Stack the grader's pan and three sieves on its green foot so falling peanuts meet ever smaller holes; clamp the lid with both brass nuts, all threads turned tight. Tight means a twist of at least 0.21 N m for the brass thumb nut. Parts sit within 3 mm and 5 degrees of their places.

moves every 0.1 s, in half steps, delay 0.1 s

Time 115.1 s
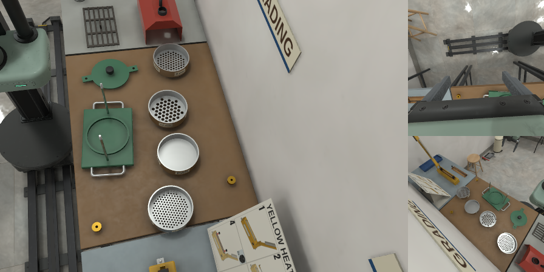C562 R374714336495599492478507597110e339643422

hold
R504502501
R519504500500504494500
R548508498498508484500
R578512498498512475500
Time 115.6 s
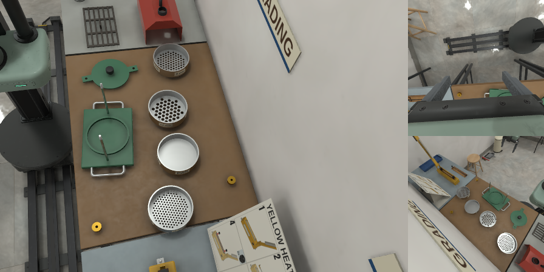C562 R377714336498600491480508598110e339643422

R609514502499520466500
R636510507502526457500
R659502512507534447500e510510481
R678492518512542438500e509512478
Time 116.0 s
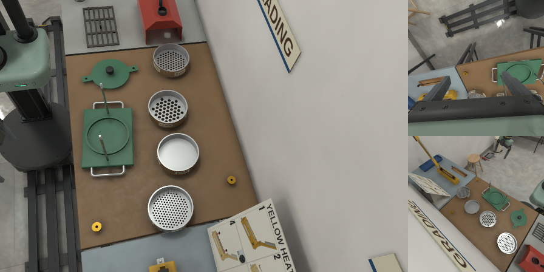C562 R403717337524596490500511599110e342645420

R686480524523550433500e513514476
R691464531534556429500e517516475
R685450533548562426500e519518474
R673438533561566426500e519518474
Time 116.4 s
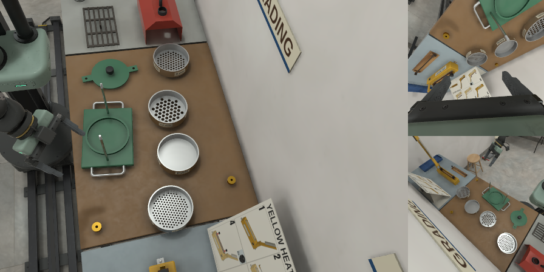C562 R444711342565576489538481590110e346648414

R656434528574570427500e520520474
R633436521586572430500e518522473
R606446514595570437500e518522473
R581460508601570443500
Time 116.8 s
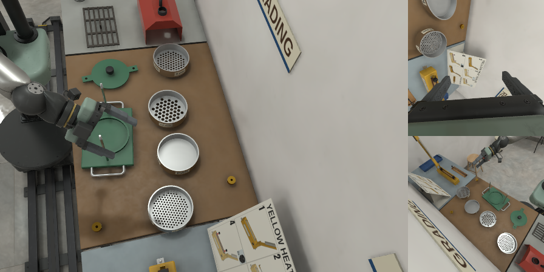C562 R477698347589542480546417533110e351653409

R562480508605568450500
R546502511606564457500
R532518514602558464500
R519530519599554474500
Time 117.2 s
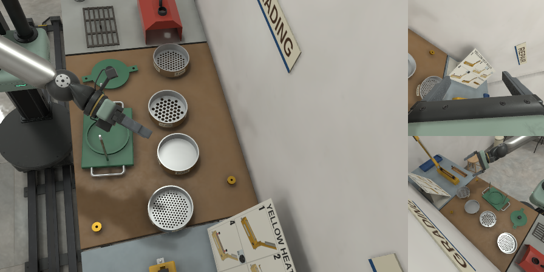C562 R489696349587532463507417445110e355657403

R514538533591548481500e520516491
R508542540580542487500e515516488
R500542536569536493500e511516490
R499536540558530497500e510512492
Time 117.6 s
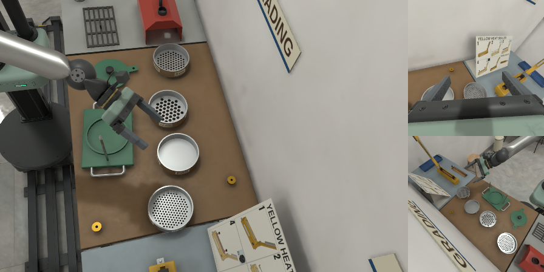C562 R492704356578547459471470409110e358662399

R498530537546524499500e508510493
R497522527532516501500
R500512517518508502500
R500506506
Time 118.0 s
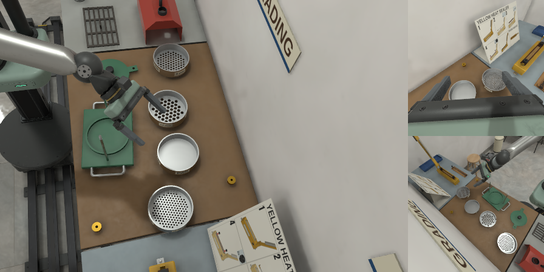C562 R491710363573558463456499410110e360664398

hold
hold
hold
R502520499500504500460
R504546499500506500460
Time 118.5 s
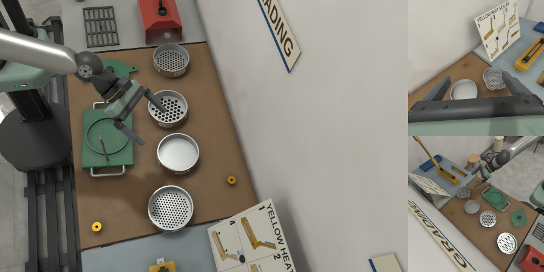C562 R491711363572559464455500410110e360664398

R506570500500510500460
R506586498500512500468
R506594500499514498500e539516508
R506600498499514498500
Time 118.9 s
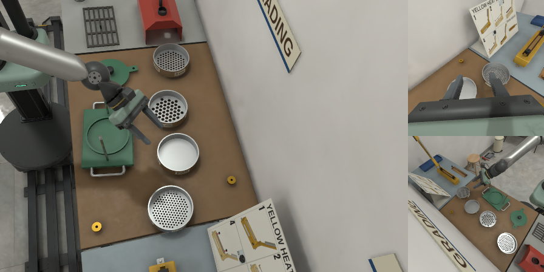C562 R492725363570559459449500414040e366665400

R506600498500514500500
R506598500500516500500
R506592500500516500500
R506586500500512500500
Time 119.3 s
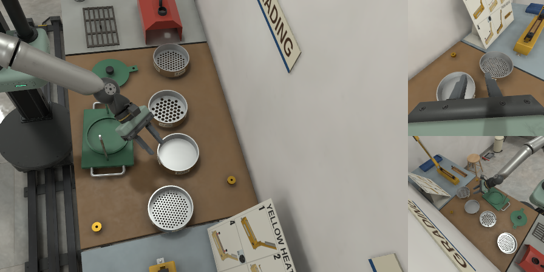C562 R494747363565558451440500420038e375673399

R504566499500510500500
R502544499500506500500
R500520500
R499506498500502500500
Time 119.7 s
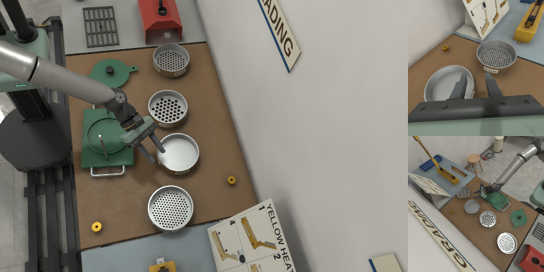C562 R495762363561559447434500425038e381681397

hold
hold
R510514503
R518532504
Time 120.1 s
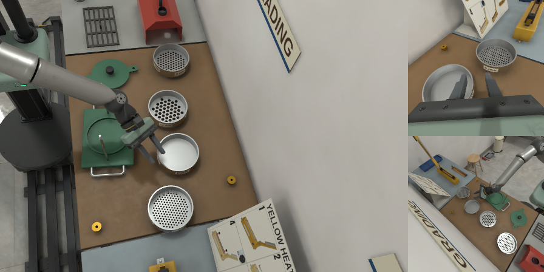C562 R495763363561559446433500425038e382682397

R524548502
R527556497
R525558491
R519552487
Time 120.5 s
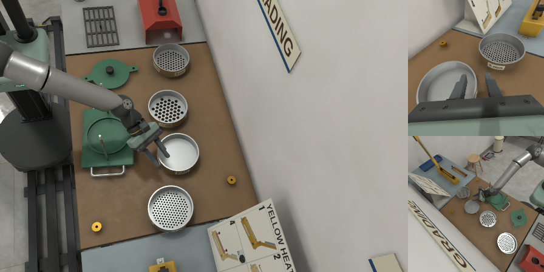C562 R500773363560559446433500425038e387690396

R514538486
R512528492
R507518495
R503512497
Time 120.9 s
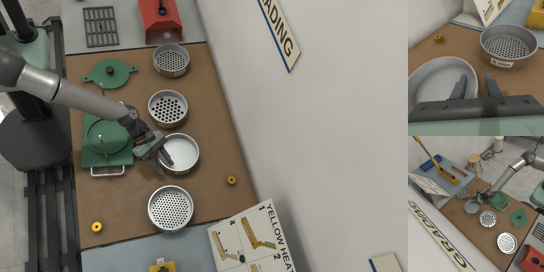C562 R503782360561559446434500425038e391699395

hold
hold
R499498498500500500462
hold
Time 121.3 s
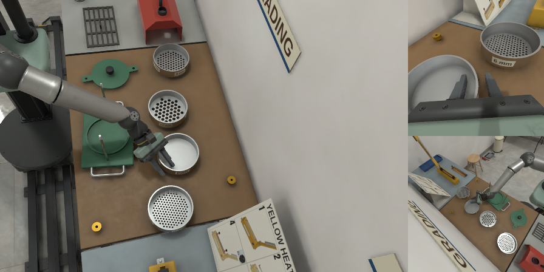C562 R504783360561559446434500425038e392700395

hold
hold
R500498500
R500482500
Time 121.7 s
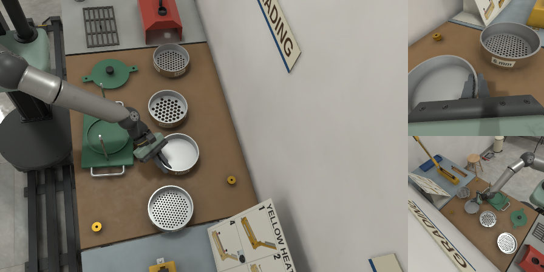C562 R504783360561559446434500425007e392700395

R500460500
R501442502
R500436500
R500444500
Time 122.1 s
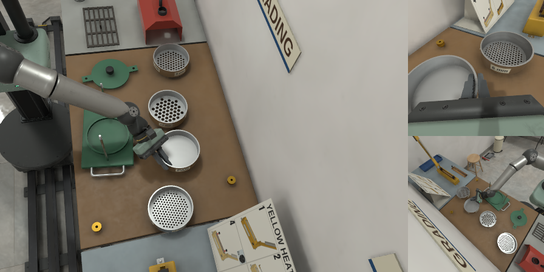C562 R504774360560559446434499425007e391695396

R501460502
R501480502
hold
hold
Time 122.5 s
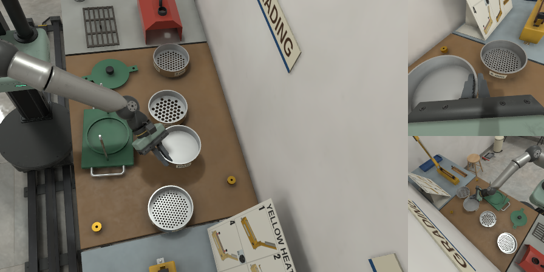C562 R504767360560559446434499425007e389690397

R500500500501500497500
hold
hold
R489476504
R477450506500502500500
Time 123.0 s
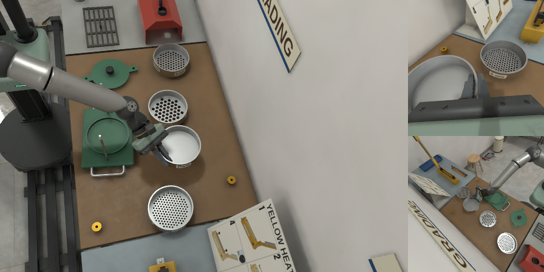C562 R504767360561558446434500425007e388690397

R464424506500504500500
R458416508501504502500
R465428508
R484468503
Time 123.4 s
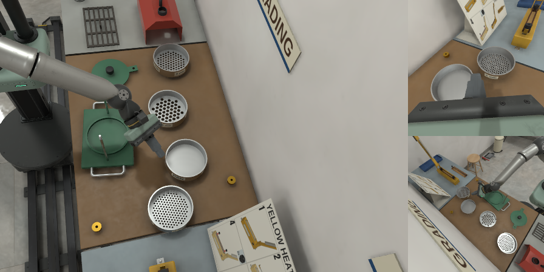C562 R497752361560558445432500427000e381678399

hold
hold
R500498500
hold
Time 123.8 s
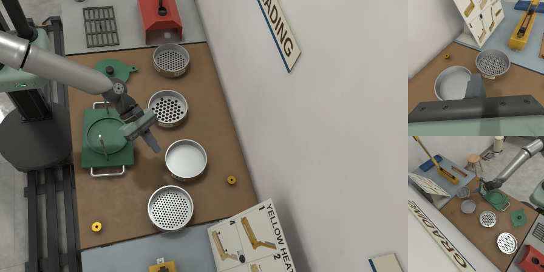C562 R495748362559559445432500427000e378674400

R500502500500500500538
R506514498500502500500
R514530497500506500500
R523550498500510500500
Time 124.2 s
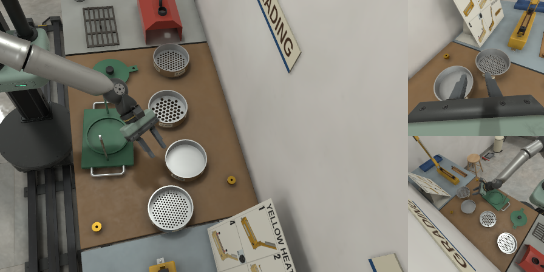C562 R495750361559559444431500428038e379675400

R527564497500512500500
R530570496500512500500
R528566495500512500500
R523552498500510500500
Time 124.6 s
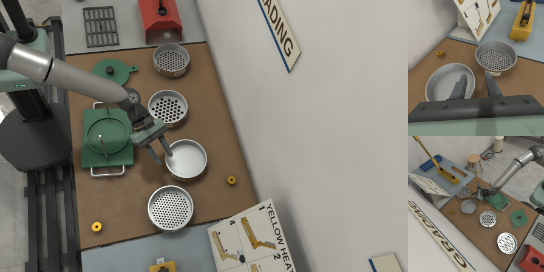C562 R502764361553559439425500434038e389686400

R516536498500508500500
R508518499
R502506499
hold
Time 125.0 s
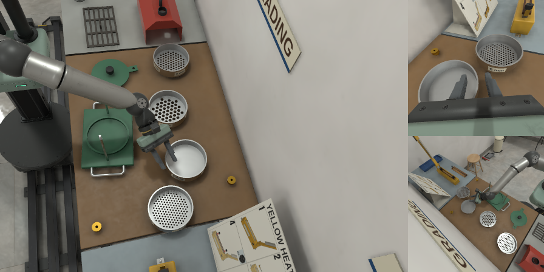C562 R505771360550559437422500438038e395694401

hold
R504514494
R509530488
R512542487
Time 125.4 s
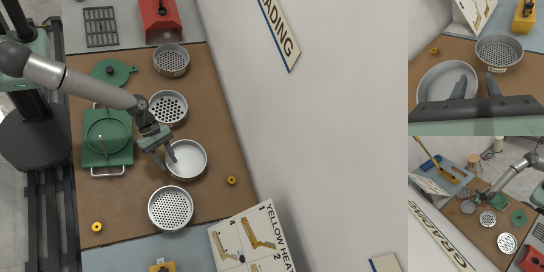C562 R505773359550559437422500438038e395695401

R514542485
R510536486
R507528489
R506518494
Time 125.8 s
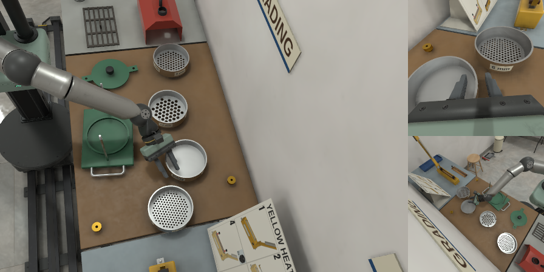C562 R507781356550559437422500438038e398703400

R503510497
R501504497
hold
hold
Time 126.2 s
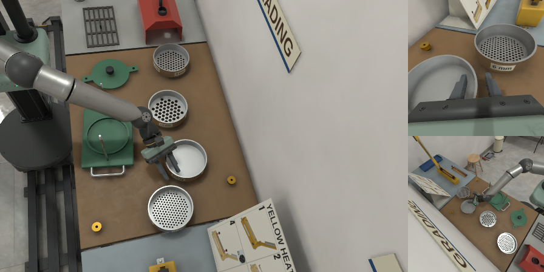C562 R508784355550559437422500438038e399706400

R501500502500500500462
hold
R500500500
hold
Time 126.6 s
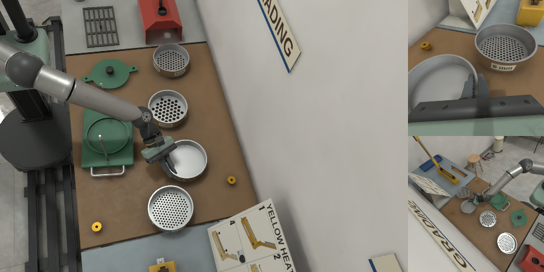C562 R508784355550559437422500438007e399706400

R500496500
R500480500
R500460500
R498442501
R500436500
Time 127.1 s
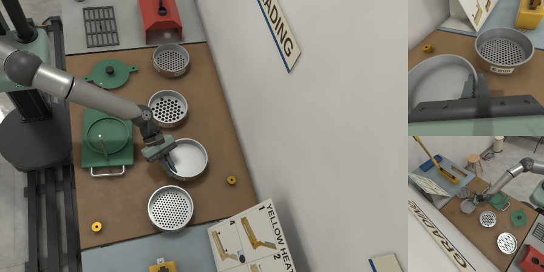C562 R508779355550559437422499438007e399704401

R500444500
R500460500
R500480500
hold
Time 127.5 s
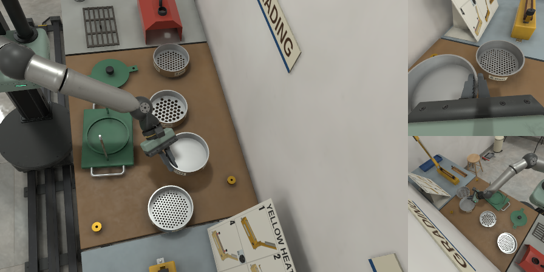C562 R508768355550559437422499438007e396697401

hold
R491478503
R481454507
R469432509
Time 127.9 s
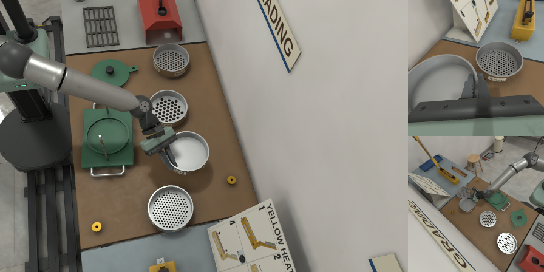C562 R507766356550559437422499438007e395695401

R461420509
R458408513
R458406513500500500500
R457406511
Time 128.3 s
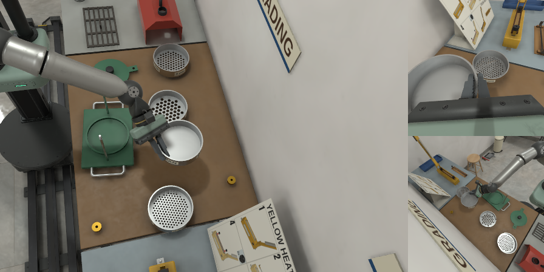C562 R499748358550559437422500437007e386681402

R453408512500502500500
R444414515500502500500
R433426519
R421442521500500500500
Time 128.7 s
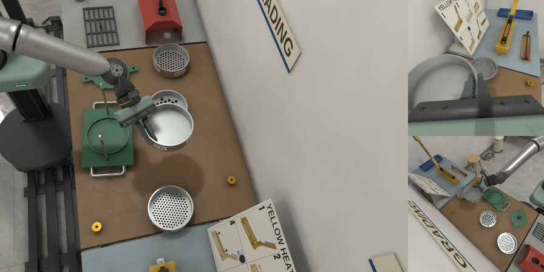C562 R489729361550559436422498438007e374666406

R411460525
R404478527501500502500
R399492527
R401498526
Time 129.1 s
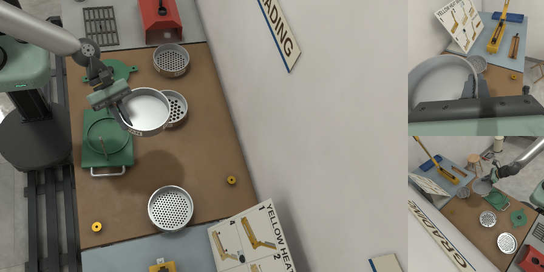C562 R469719367550559436422498437007e357651415

R402502528500502500500
R404514527
R409532525501500502500
R424558518
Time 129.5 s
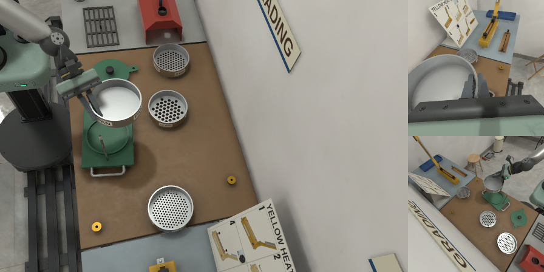C562 R448720373549558435422497438007e343641431

R445580513501502502500e498504482
R473596507
R490602501500500500500
R499602503
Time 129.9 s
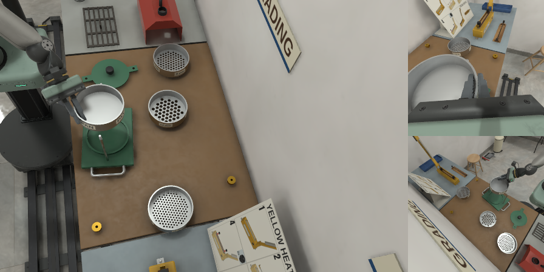C562 R436737376548559435422495438007e342641429

R499600503
R499598503
R500590500501500502500
R500568500
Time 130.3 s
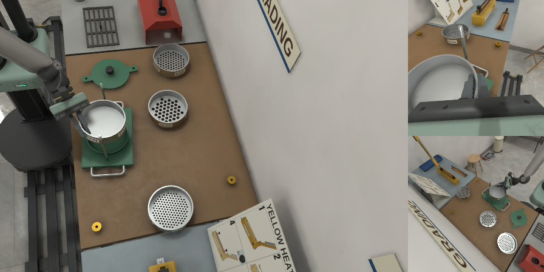C562 R435759377548559435422495438007e352653408

R500544500
R498522501
hold
hold
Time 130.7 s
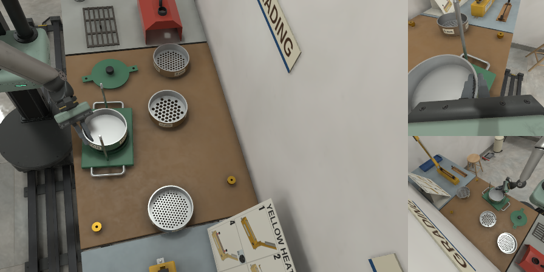C562 R435771377547559435422494438007e358662399

hold
R500506500
R500512500501500497500
R502514499
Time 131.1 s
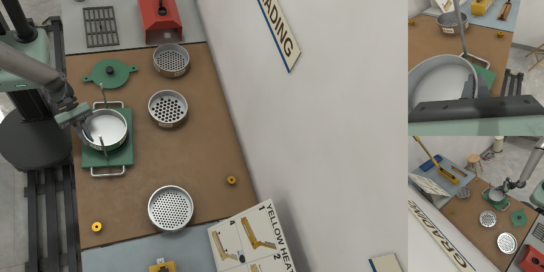C562 R435772377547559435422494438007e358662399

R500512500
R501510502
R501506502
R501506502
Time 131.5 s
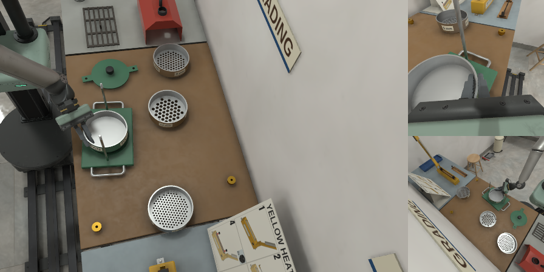C562 R436774377548559435422495438007e360665397

R501506502
R503506501503500497500
R503508501504500494500
R500510500504500494500
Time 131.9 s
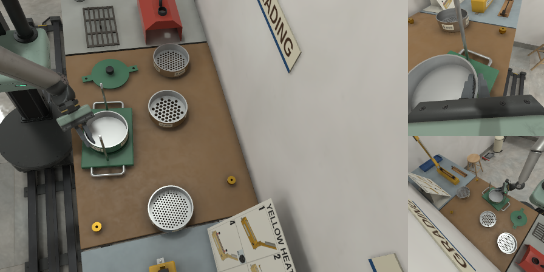C562 R436776377549559436422497438007e360666396

R498510501504500494500
hold
hold
hold
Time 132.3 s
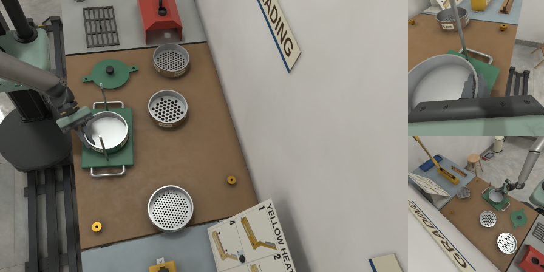C562 R436778377550559437422500438007e360668393

R500500500500500500523
hold
hold
hold
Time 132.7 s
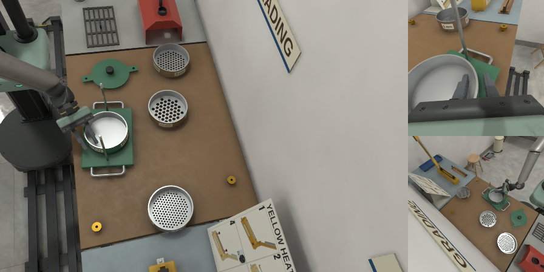C562 R436777377550559437422500438030e360668393

R499498503
R493480509
R484458516500500500507
R480434505500498500500
R484418484500496500500
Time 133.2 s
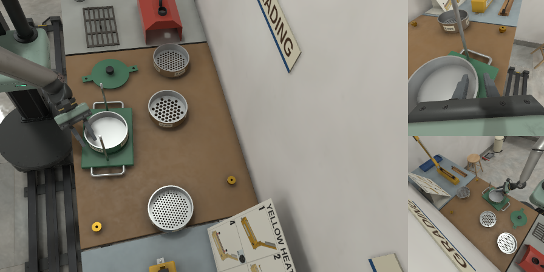C562 R434773379550559437422500438037e357664397

R490414459500496500500
R498416439500496500500
R505420428500494500500
R511424424500492500500
